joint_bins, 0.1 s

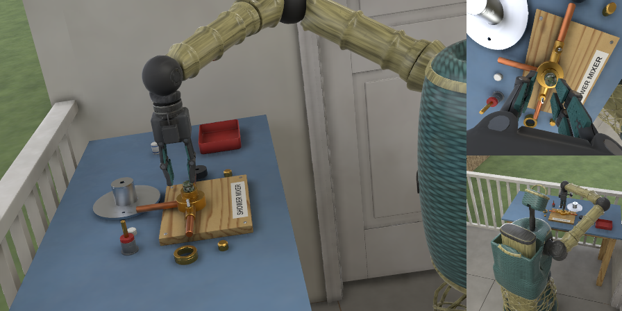R joints 118 21 73 96 115 82 -37, 717 64 113, 1 0 -100, -96 -29 -1, 38. Torso joints 439. Base. Camera 163 1272 702, 30 -87 -39, -95 -27 -15

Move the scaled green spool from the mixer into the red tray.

127 128 127 129 127 126 129 86 128 128 128 128
